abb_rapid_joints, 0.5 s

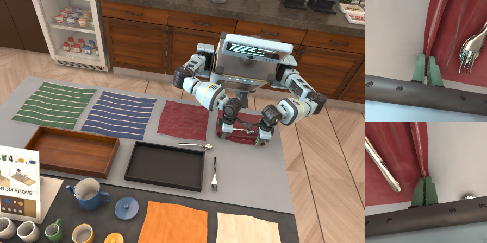R joints 147 21 -98 83 -76 89 -29, 602 -89 13, 1 0 -100, 100 0 1, 2. L joints 140 21 -88 81 97 -96 -29, 607 94 13, 0 0 -100, -100 0 0, 7. Torso joints 162. Base. Camera 1478 -282 1010, -69 -2 -73, -12 99 9
T_ROB_R: MoveAbsJ [147.3,21.0,-98.1,83.1,-75.9,89.1,-29.2], vmax, fine, tool0;
T_ROB_R: g_MoveTo 2.0;
T_ROB_L: MoveAbsJ [140.5,21.1,-88.2,81.1,97.4,-96.3,-29.5], vmax, fine, tool0;
T_ROB_L: g_MoveTo 6.6;
Set_torso [161.6];
Set_base [0.0,0.0,0.0];

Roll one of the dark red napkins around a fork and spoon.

T_ROB_R: MoveAbsJ [150.1,23.3,-97.4,89.6,-78.3,87.9,-24.8], vmax, fine, tool0;
T_ROB_R: g_MoveTo 0.0;
T_ROB_L: MoveAbsJ [142.6,23.5,-87.3,87.9,94.8,-95.4,-25.6], vmax, fine, tool0;
T_ROB_L: g_MoveTo 5.6;
Set_base [0.1,0.0,0.0];
